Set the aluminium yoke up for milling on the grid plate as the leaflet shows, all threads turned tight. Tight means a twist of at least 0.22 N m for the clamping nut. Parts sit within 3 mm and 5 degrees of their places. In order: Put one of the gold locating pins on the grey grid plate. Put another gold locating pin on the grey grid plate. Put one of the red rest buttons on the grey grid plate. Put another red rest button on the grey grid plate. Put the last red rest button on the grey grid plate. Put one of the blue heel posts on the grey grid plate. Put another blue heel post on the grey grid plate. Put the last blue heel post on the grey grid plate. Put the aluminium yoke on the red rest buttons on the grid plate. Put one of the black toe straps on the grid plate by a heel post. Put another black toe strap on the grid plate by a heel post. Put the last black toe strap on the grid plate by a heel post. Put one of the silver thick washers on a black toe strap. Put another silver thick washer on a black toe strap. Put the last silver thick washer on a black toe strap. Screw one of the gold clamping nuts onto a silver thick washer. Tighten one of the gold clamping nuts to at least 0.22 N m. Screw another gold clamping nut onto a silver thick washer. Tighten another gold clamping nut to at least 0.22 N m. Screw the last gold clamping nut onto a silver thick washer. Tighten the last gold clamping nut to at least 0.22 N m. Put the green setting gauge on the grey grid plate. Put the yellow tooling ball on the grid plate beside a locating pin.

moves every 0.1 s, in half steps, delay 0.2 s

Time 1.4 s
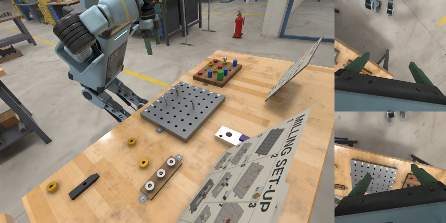C541 R473572447500600500527500596110e417532396 L483557545501600500526500596110e474524620

hold
B502499499
B506495496
B512489493
B519484489
B525479486
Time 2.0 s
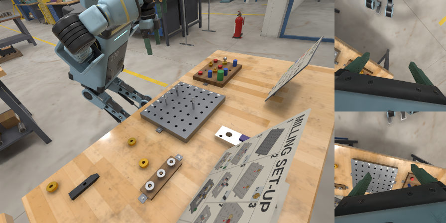C541 R473571445500600500528500596110e417532395 L484557543501600499527500596110e475524618

B529475483
B533472480
B537468477
B539465476
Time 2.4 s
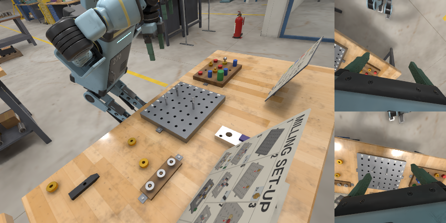C541 R478572428500600500532500595110e419532382 L493557526501600499532500595110e486524603

B541464476
B542464475
B542464474
B540465475
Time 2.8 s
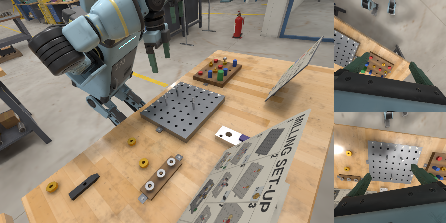C541 R483572400500600500539500592110e421532360 L505557497501600500539500592110e504524575

B539466476
B537467478
B534470480
B530474482
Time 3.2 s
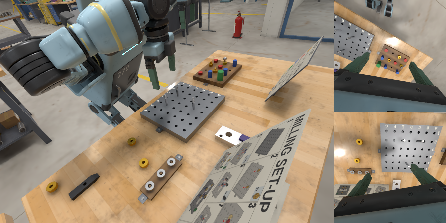C541 R486572372500600500546500589110e421532337 L516557467501600500546500589110e520524545

B525479485
B519484489
B514489492
B508494495
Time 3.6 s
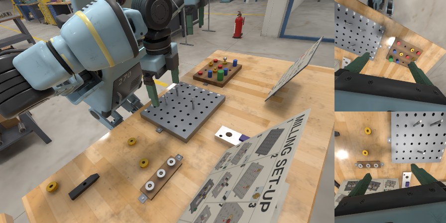C541 R487572353500600501551500586110e420532320 L522557445501600500550500587110e531524522

hold
hold
hold
hold
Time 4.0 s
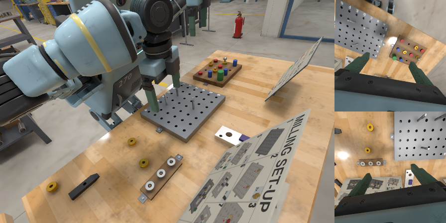C541 R487572349500600500552500585110e420532315 L523557441501600500551500586110e534524515

hold
hold
hold
R488500495 L505504510500500500460
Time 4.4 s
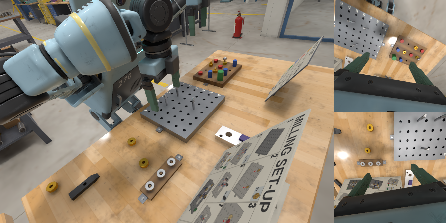C541 R487572349500600500552500585110e420532315 L523557441501600499551500586110e534524515

R477504487 L513512523500500500460
R457506474 L524522543500498500460
R436508462 L535530562500498500460
R424508458 L540534574500498500461e492542572
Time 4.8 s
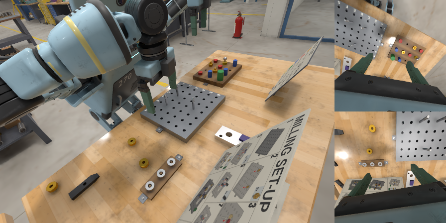C541 R483572347500600500552500586110e417532314 L525559445501600499551500586086e534526518

R420512454500498500500 L544536579500496500500e486546577
R420522454 L544538579e482548573
R424532458 L544542577502498500500e478546567
R444542467 L540552570502496500500
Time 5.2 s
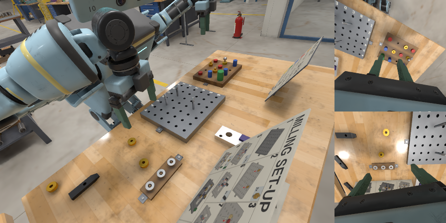C541 R466575337500600500551500586110e400539309 L534566461501600499549501587039e532536533

R463550478 L537564564
R483542489 L529578550500496500500
R494526496 L520588535
R500512498 L511594521502498500500
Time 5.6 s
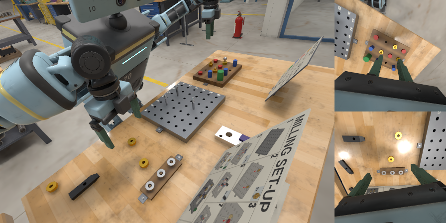C541 R455585331500600500551500586110e385549308 L543579476500600499547500588039e527547547

R500504500 L504594508
L502586502
L500572500
L498550500
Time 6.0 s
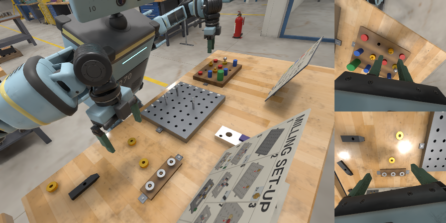C541 R455587330500600500551500586110e384550308 L545600480500600500546500589039e524556554

L498530500
L500512500
hold
hold
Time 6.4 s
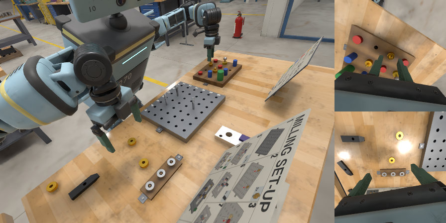C541 R455587330500600500551500586110e384550308 L545609480500600500546500589039e523560555

hold
L504506500
L506514502
L504524502e498498502
L502530500
L502532500
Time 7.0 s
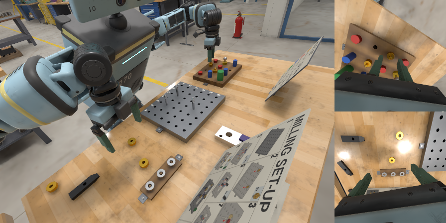C541 R455587330500600500551500586110e384550308 L546611480500600500546500589039e523560555

L500530500
L500522500
L500514500
hold
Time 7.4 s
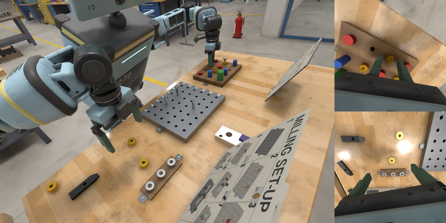C541 R455587330500600500551500586110e383550308 L546618480500600500546500589039e523561555

L500502500
L500500500500500500472
hold
hold
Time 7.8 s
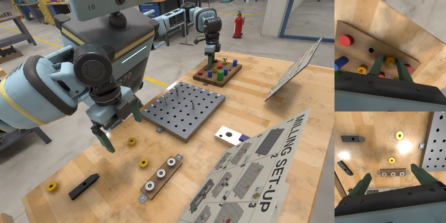C541 R455587330500600500551500586110e383550308 L546619480500600500546500589039e523561555

hold
L500498500
L500486500
L500470498
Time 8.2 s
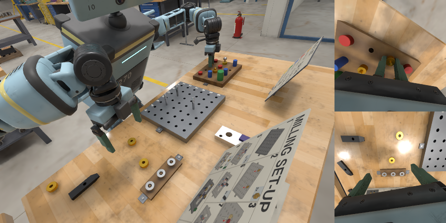C541 R455587330500600500551500586110e383550308 L546620480500600500546500589022e523561555

L496450492
L491434481
L480436457e524468467
L472450430
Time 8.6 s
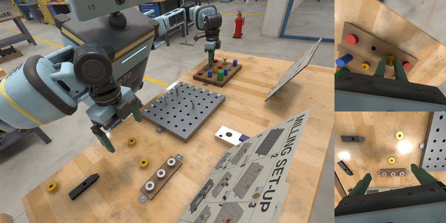C541 R455587330500600500551500586110e383550308 L546613480500600500546500589022e524560554

L465468414
L461486406
L459498402e545468408
L459500402e537466402
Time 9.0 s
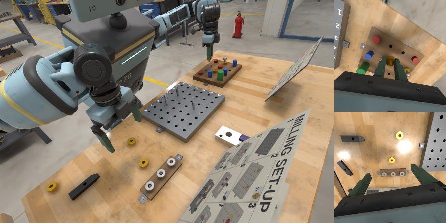C541 R455587330500600500551500586110e384550308 L540602466500600500546500589022e532553543

L457500401
L459500404
L459498404
L459500404e510480392
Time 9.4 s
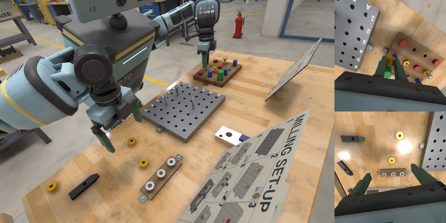C541 R455587330500600500551500586110e384551308 L530602444500600500546500589022e541546521

L459504402
L461512406500500498500
L466528420
L475538441
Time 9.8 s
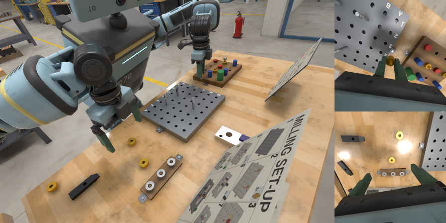C541 R455587330500600500551500586110e384550308 L521602423499600500546500589022e543542497

L486538467
L495528488498500500500e501508490
L500514498
hold
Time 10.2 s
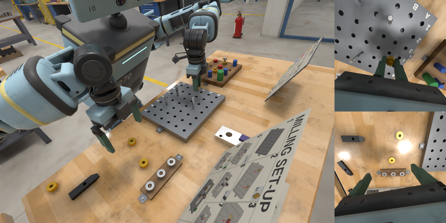C541 R455587330500600500551500586110e384550308 L515609409500600501546499589022e543546481

hold
L500500502
hold
L498506500
L498514500
